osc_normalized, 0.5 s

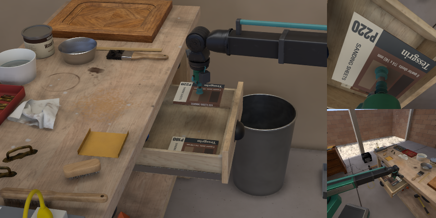R 490 -612 119, 0 0 -100, -100 2 0, 0. Camera 1382 674 1032, -43 -73 -53, -85 53 -5

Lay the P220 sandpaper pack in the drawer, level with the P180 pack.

[-0.030, 0.005, -0.292, 0.000, 0.000, 0.000, 1.00]
